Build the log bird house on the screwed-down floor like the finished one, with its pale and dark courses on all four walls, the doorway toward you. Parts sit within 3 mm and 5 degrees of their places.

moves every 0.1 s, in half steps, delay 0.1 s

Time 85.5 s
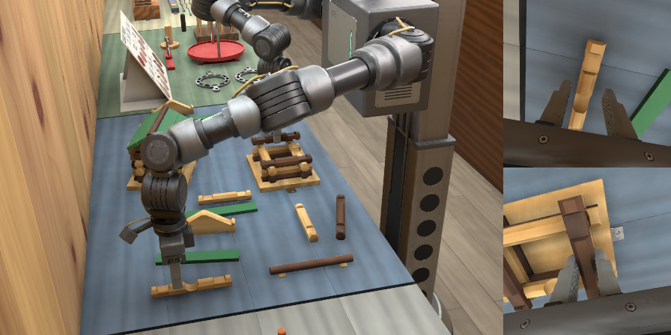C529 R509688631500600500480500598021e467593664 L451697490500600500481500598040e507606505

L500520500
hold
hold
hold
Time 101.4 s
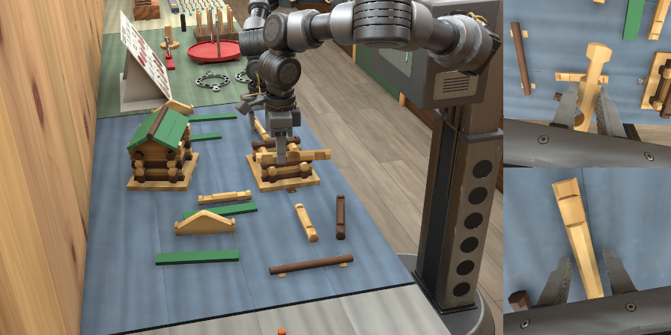C529 R498705681500600500404500474040e505605733 L510659547500600500498500600022e555569511

hold
hold
R499500502500500500460
hold
R500500500
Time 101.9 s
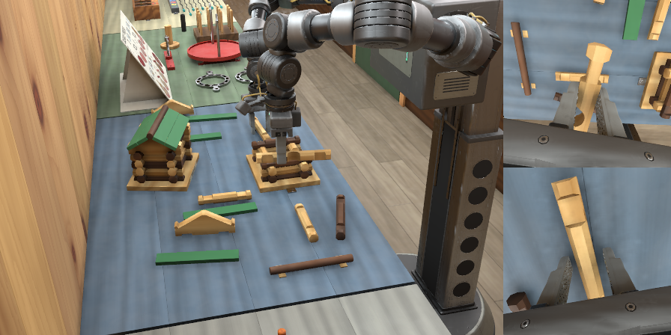C529 R498705681500600500404500474036e505606733 L510659547500600500498500600022e555569511

hold
hold
hold
R501490498
R501474498e500476500
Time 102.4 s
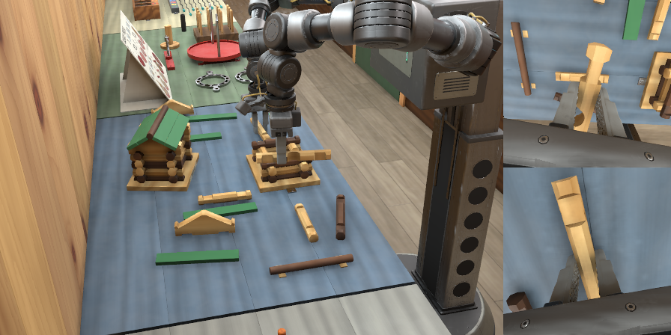C529 R498705681500600500404500474021e505606733 L510659547500600500498500600022e555569511

R502452486
R502434466
R503426438500502500500
R504430412
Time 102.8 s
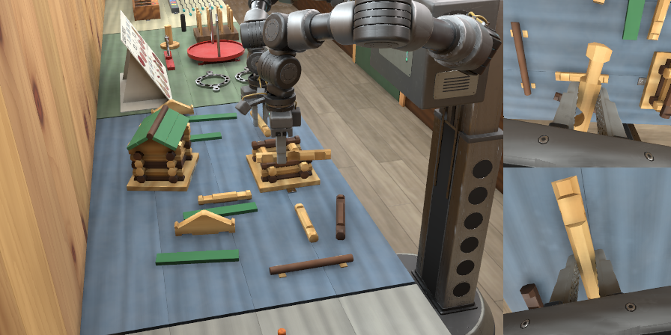C529 R499696677500600500404499474021e505600731 L510659547500600500498500600022e555569511

R505438395501504498500
R506446387501504498500e483458394
R508456383500504500500e491448387
R507472381e497460378
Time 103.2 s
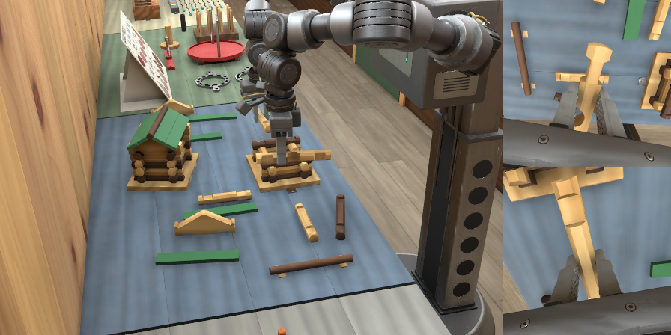C529 R499684657500600500403500476021e501592715 L510659547500600500498500600022e555569511

R508484379500504500500e501480378
R507488376498504499500e506494382
R506490378498504499500
R505492384
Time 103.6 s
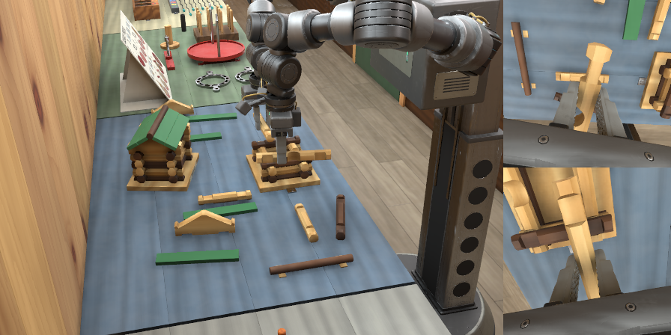C529 R500680634500600500402500478021e501586692 L510659547500600500498500600022e555569511

R507492400499504502500
R505492424
R503496453
hold
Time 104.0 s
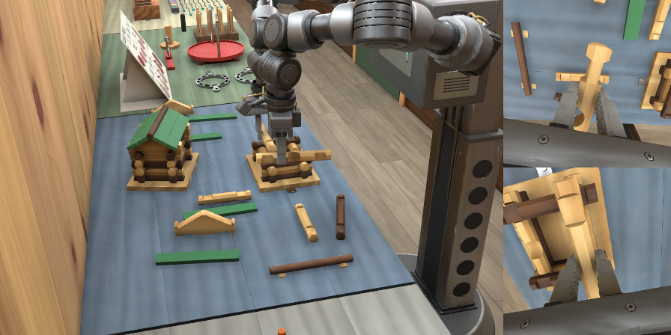C529 R501679617500600500402500480021e505587673 L510659547500600500498500600022e555569511

R500500496
hold
hold
R499518502
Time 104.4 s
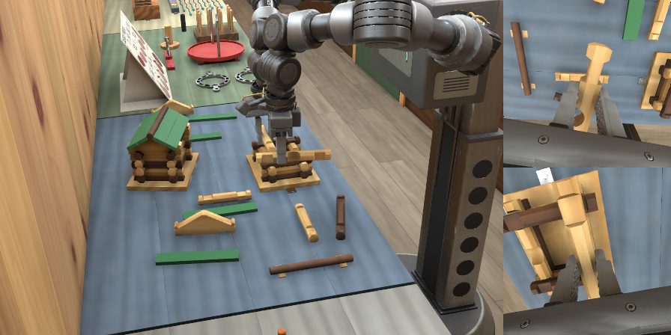C529 R501679614500600500402500480021e505587671 L510659547500600500498500600022e555569511

R500536504
R500546504
R499540502
R500530500
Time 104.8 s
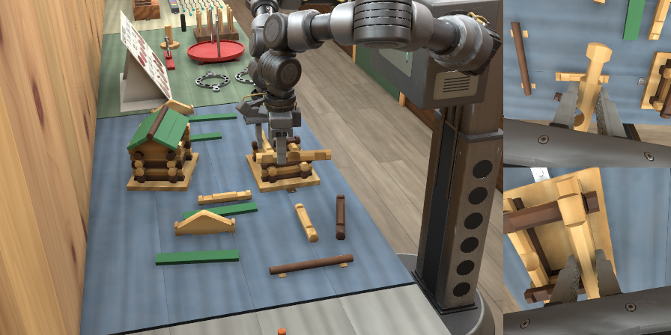C529 R501686615500600500402500480021e505591670 L510659547500600500498500600022e555569511

R500520500
R500510500
hold
hold
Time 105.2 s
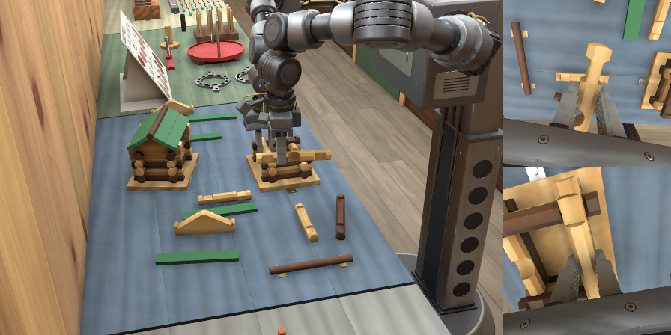C529 R501689614500600500402500480021e505594670 L510659547500600500498500600022e555569511

R500500500501500498519
hold
hold
hold
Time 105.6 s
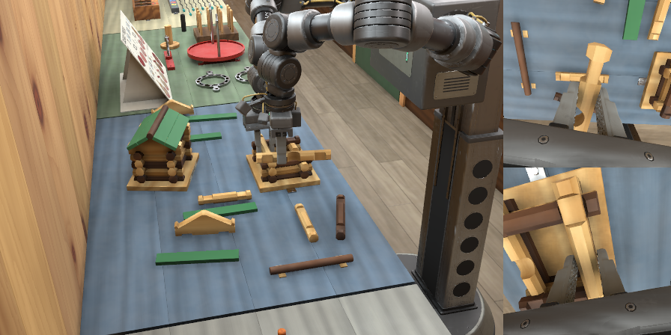C529 R501689614500600501402501480033e505594669 L510659547500600500498500600022e555569511

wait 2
R501496503
R501480503
R501460503497504501500
R503436503488516501500
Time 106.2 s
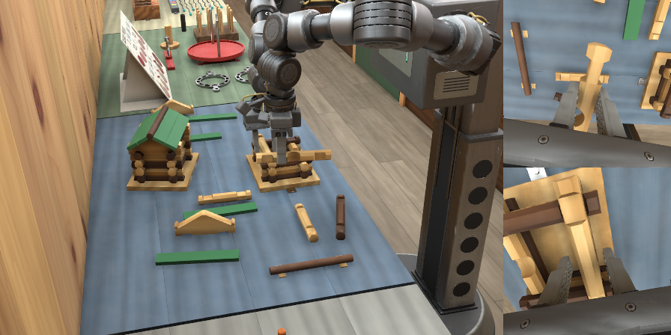C529 R501689615500600501402501480040e505593670 L510659547500600500498500600022e555569511

R507424510479532502500 L500498504502500501500
R511424516469550501500 L496498524507500505500
R513438519460562497500 L489496550513500510500
R514444522455568493500 L481494583525500518500
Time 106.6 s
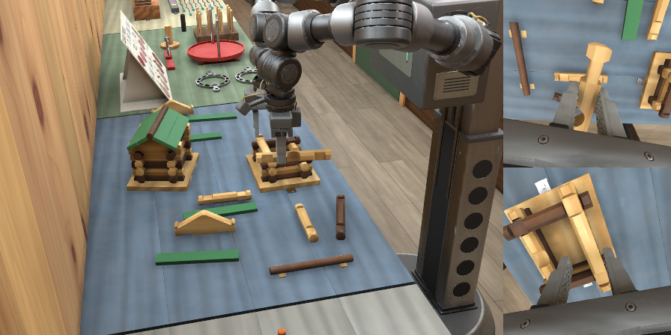C529 R502675616498599489400498499040e502587682 L509659548499600501498499600022e555569511

R514446522453568488500e492514626 L473490610535500524500
R517444521453566483500e500516624 L469488635544500528500
R515444520451564478500e507522621 L466486647547500532500
R514442522450562474500 L462484654549500533500
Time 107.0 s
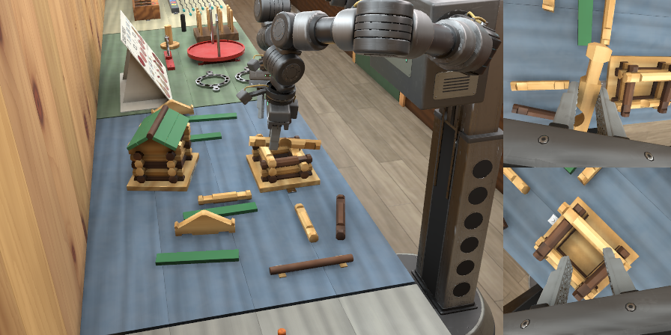C529 R505664620492592461410510542040e501589706 L505657568485597521500479598022e555574509

R514442524449558471500 L462482656550500535500e477556503
R514446522450552469500 L465482648549500533500
R513450519453546468500 L470482636543500530500
R511458516463536470500 L476484608535500524500
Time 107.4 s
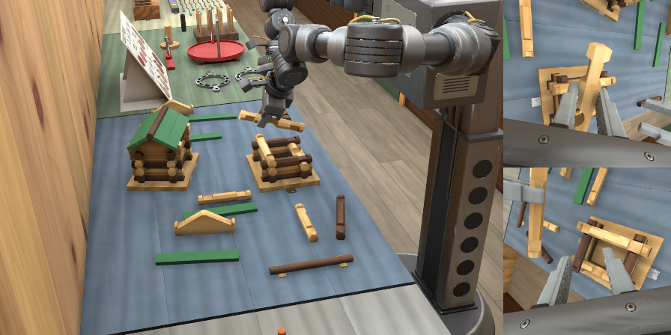C529 R508653624487576437436542564040e504595728 L498654597466580549508450586022e550584509

R508468512473526477500 L483488578527500518500
R504482506486514487500 L489492543517500512500
R504494502493504495500
hold
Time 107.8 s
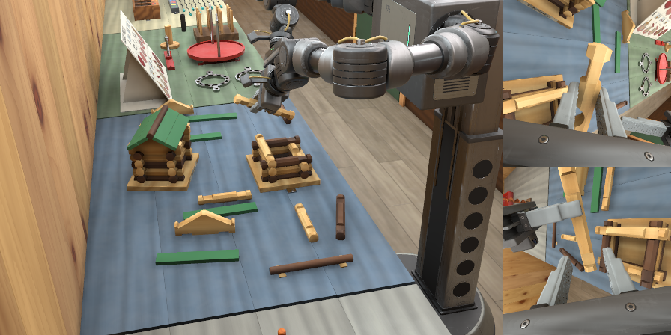C529 R510647627484565425457564564040e508600739 L494652613457565563515436576022e546594512

hold
L500500500
R499508488
R496524470
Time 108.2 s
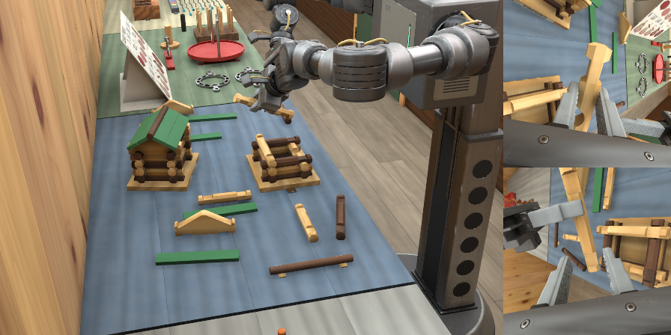C529 R510646627485564425457564563040e508601740 L494652614457564563515436575022e546594512

R491540450499498502500
R488550442
R490546448
R494534460
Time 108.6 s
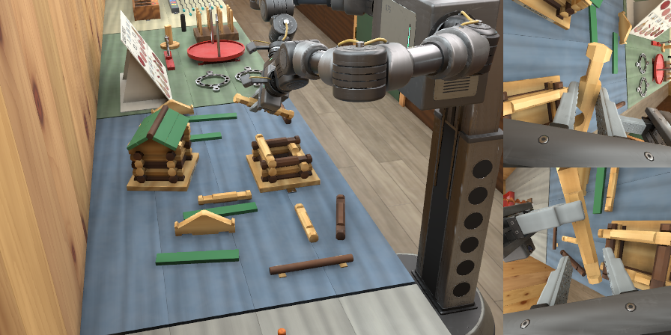C529 R508653619485564424456564563040e505607732 L494652613457564563515436575022e546594512

R497520477
R500508491
hold
hold
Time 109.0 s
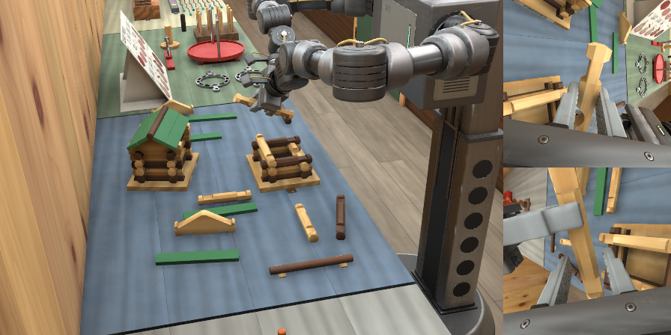C529 R507658613485564424456564563040e503611727 L494652614457564563515436575022e546594512

R500498500500500500460
hold
hold
R500500500
hold
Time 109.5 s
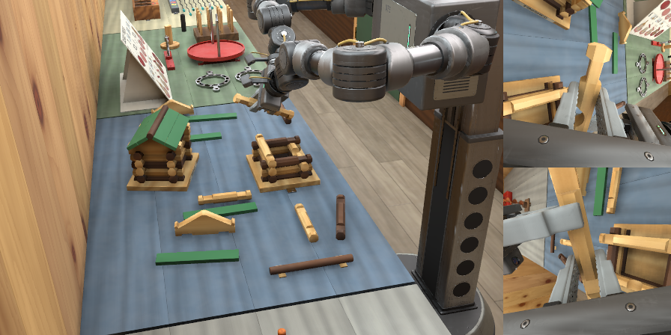C529 R507658613485564424456564563021e503611727 L494652614457564563515436575022e546594512

hold
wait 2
L500500500500500500518
hold
hold
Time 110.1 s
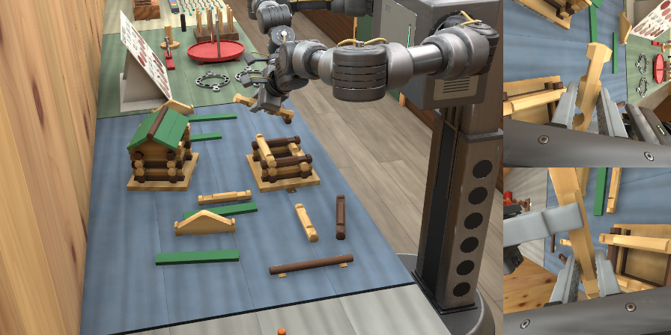C529 R507658613485564424456564563021e503611727 L494652614457564563515436575032e546594512

hold
R499506506504498502500 L505494493
R496518514508494506500 L514482482
R500528520518484514500e499480493 L527478459493506501500
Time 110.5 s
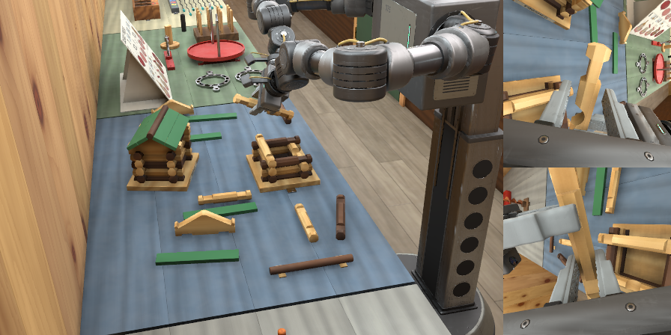C529 R507659614485565425455563563021e503611727 L495651613457564563515436575040e546594512

R509532519529474524500 L540486435480516506500
R519530517538462528500 L545512417463528510500e541458468
R524532515545456531500 L547544409449542512500e530460481
R524532515548450530500 L543568408441552511500e516468494
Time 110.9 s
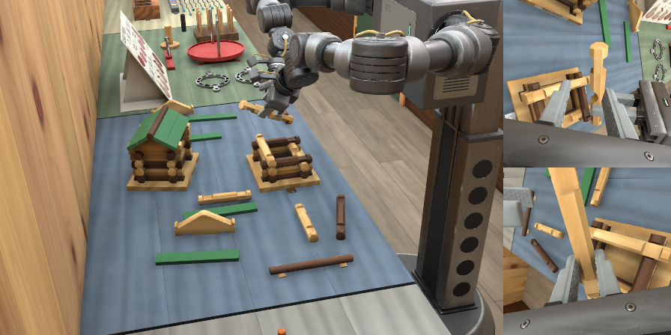C529 R509665618488576436435543563021e502606723 L502651600461572557528450582040e553589505

R524532515547446527500 L541580409439558508500e506478501
R526530516547444523500 L541578409441560505500
R528530517547444518500 L542576409445564502500
R528528517546440516500 L543576408446566498500
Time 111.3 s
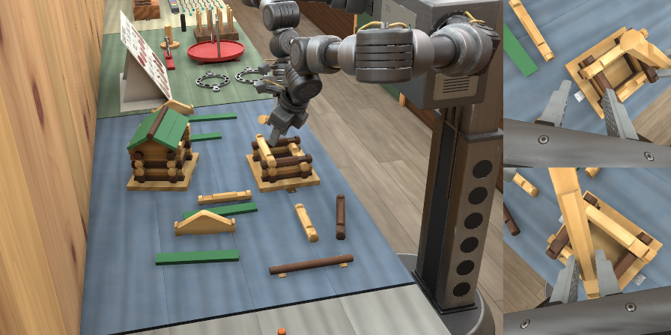C529 R514671621492591459410512543021e500595707 L510665583475589538562484577040e555584505

R528528517543440511500 L543576408450568495500
R526528516541440507500 L542572409454568491500e480496522
R524526515538442504500 L540566415457566488500
R522520514532450501500e516476424 L535556426464556486500
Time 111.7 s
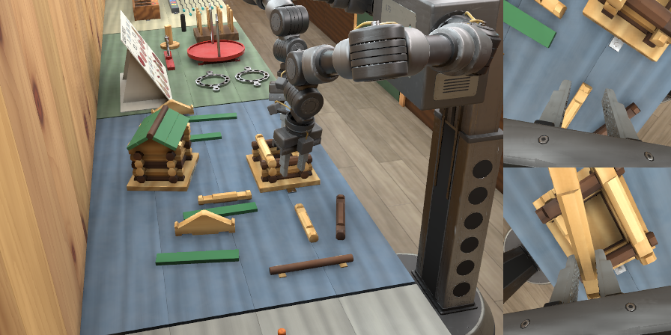C529 R519676624497599484400498505021e501589691 L518680565491598515590502544040e553584507

R517516512527462499500e519466438 L527544444474544489500
R510508507516476498500e517468457 L518526464484528491500
L507512484
R502500501503496499500 L502502496
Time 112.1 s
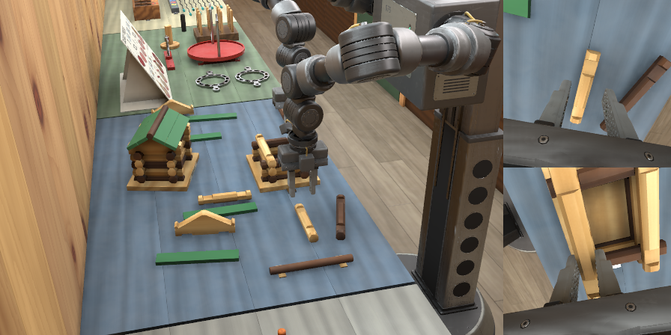C529 R522679625500600500402500481021e504584678 L523687555500600501598500518040e550585510

hold
R502500501500500500500 L501500503500500500500
hold
hold
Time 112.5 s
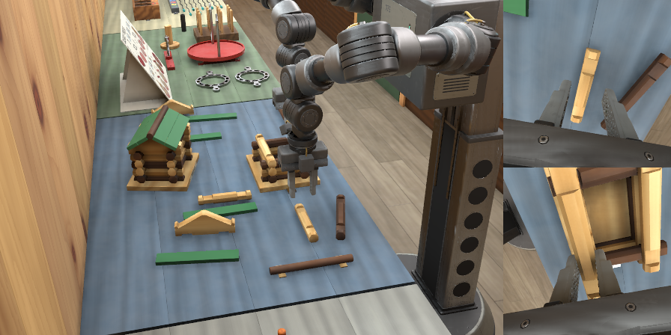C529 R522679626500600500402500481021e504583677 L523688555500600500598500518040e549585511

R500518500499500502500 L503524488
R500534500 L504550476e509554475
R500544500497498501500 L507572464e510570472
R499538497 L506574461e514566473
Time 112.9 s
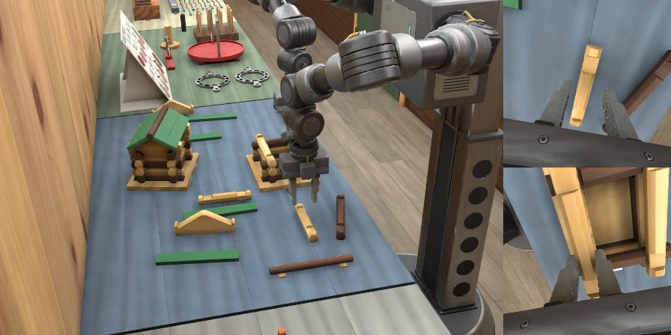C529 R522683626499600500402499481021e504586677 L523693552500600500598500518040e550589509

R500530500 L506562472499500502500e510554483
R500522500 L504544486e508550488
R499510502 L501520498e506532492
hold
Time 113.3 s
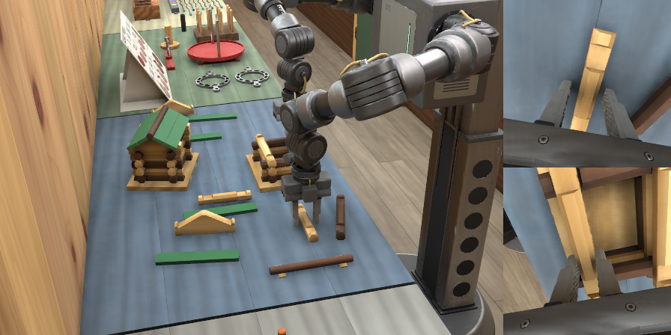C529 R522689625499600499402499480021e503590676 L524704547500600500598500518040e552600505

L500500500
hold
hold
hold
R500500500500500500519 L500500500500500500460
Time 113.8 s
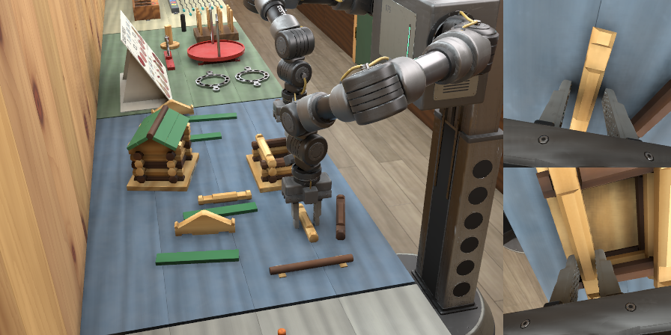C529 R522689625499600499402499480021e503591676 L524705547500600500598500518040e552602504

hold
hold
hold
hold
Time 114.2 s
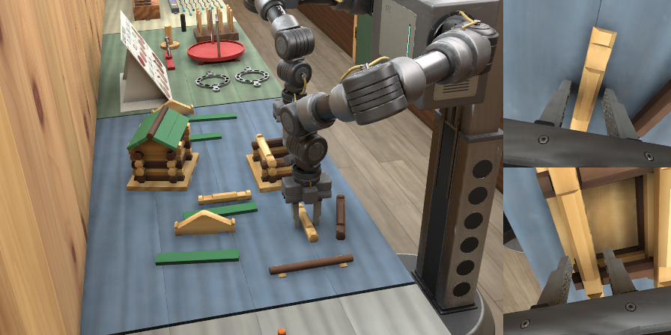C529 R522689625499600499402499480040e503591676 L524705547500600500598500518040e552602504

hold
hold
hold
R499496502 L500496500
R501482503 L499482502
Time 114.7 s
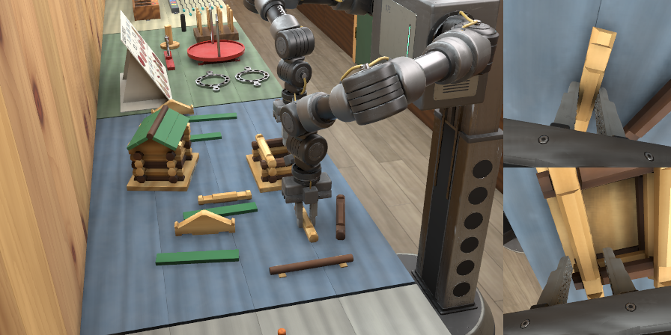C529 R522689625499600499402499480040e503591676 L524705547500600500598500518021e552602504

R501464507 L499462506500496500500
R500452529 L498442525500480500500
R501452557500502500500 L494430548500460500500
R496472592 L489434574500442500500
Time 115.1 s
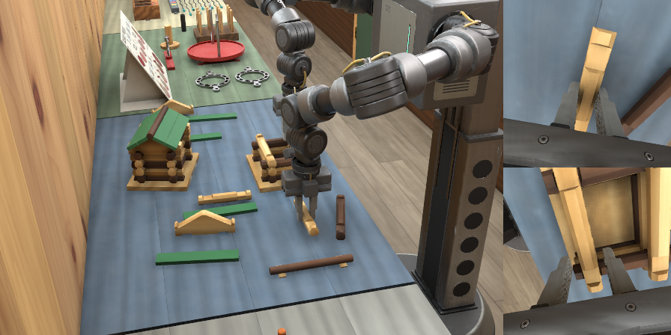C529 R522683627499600499402499480040e503587679 L524699548500600500597500522021e552598505

R495496616 L484444589498430499500
R494512627 L483452597501422498500
R495514629501502498500e499506622 L483452597501418498500
R496514627e506506625 L485454594500418500500e455466576
